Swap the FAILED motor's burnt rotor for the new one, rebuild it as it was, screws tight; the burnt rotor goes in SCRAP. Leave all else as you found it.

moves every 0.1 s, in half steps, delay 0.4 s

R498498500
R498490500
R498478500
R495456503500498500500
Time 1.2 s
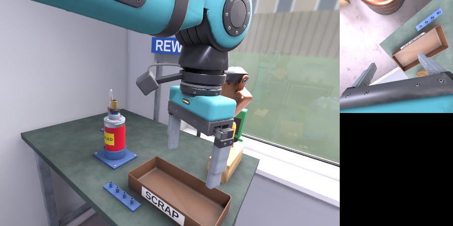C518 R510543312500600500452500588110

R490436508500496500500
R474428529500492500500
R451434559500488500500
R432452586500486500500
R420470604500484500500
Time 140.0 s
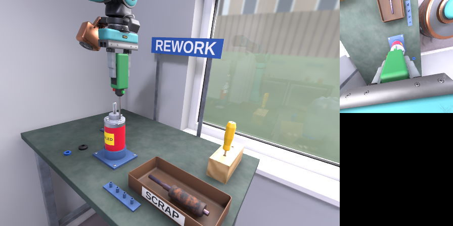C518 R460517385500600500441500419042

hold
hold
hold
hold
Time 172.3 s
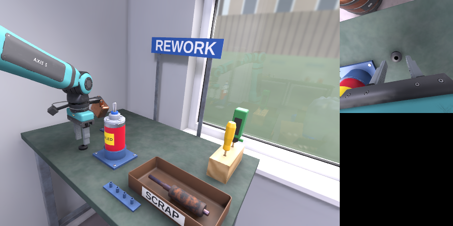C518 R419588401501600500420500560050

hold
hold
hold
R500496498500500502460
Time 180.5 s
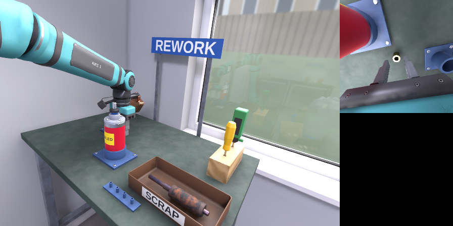C518 R454584418500600501420500560038

R498532498
R498518498
hold
hold
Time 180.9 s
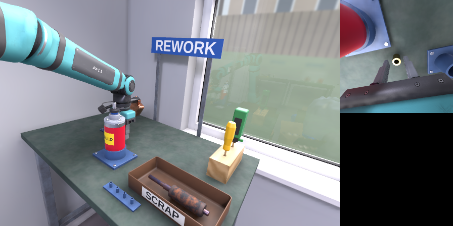C518 R454589418500600500420500560038

hold
hold
R500496498500500500462
hold
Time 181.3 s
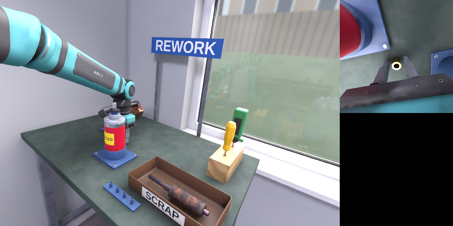C518 R454593418500600500420500560038

hold
hold
R498490498
R498476498
R498450498
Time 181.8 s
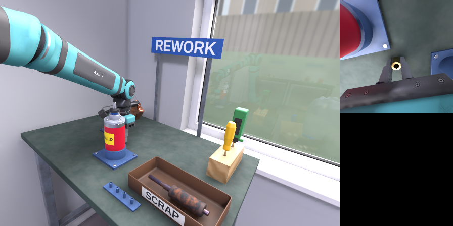C518 R454593418500600500420500560021

R498416498
R499388494
R498370491
R499362485
R500360480
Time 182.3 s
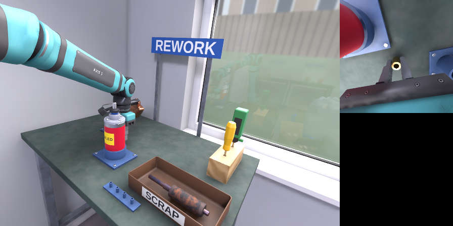C518 R454589418500600500420500560021

R500360471
R500364461
R499372445
R499382426
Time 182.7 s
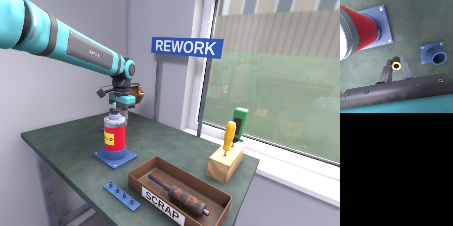C518 R454570417500600500420500560021

R498398408
R499412394
R499432394
R498452408
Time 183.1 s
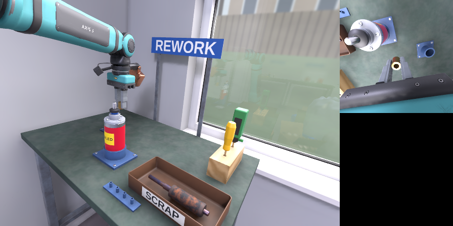C518 R454549411500600500420500560021

R499478434
R499500463
R500514482
hold
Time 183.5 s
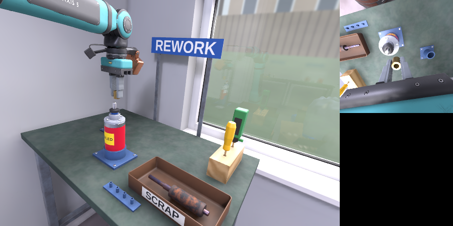C518 R454536396500600501420500560021

hold
hold
hold
R500506498
